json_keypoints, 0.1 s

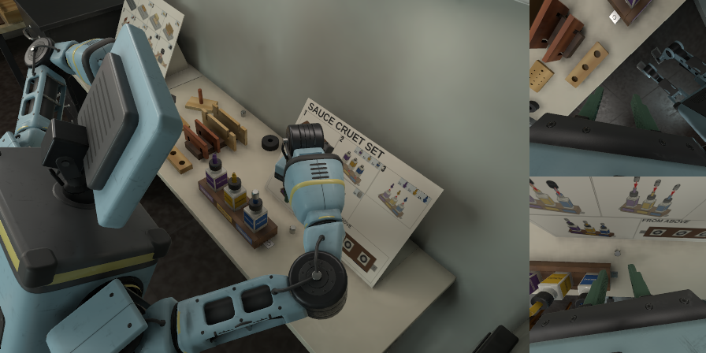R 544 -164 132, 0 1 -100, 25 -97 -2, 37. L 356 238 171, 0 0 -100, -84 -54 0, 50. Base. Camera 82 -590 897, 44 52 -73, 77 -63 1
{"right": {"points": [544.8, -165.8, 252.5, 537.2, -136.6, 132.9, 551.5, -191.4, 132.0]}, "left": {"points": [355.9, 237.8, 291.1, 326.5, 218.7, 171.1, 385.3, 256.4, 171.0]}, "base": [0.0, 0.0, 0.000]}

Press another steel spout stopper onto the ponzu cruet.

{"right": {"points": [544.5, -165.8, 205.1, 537.3, -136.6, 85.5, 551.7, -191.4, 84.7]}, "left": {"points": [356.0, 237.3, 291.1, 326.7, 218.3, 171.1, 385.4, 256.1, 171.1]}, "base": [-0.2, 0.1, 0.000]}
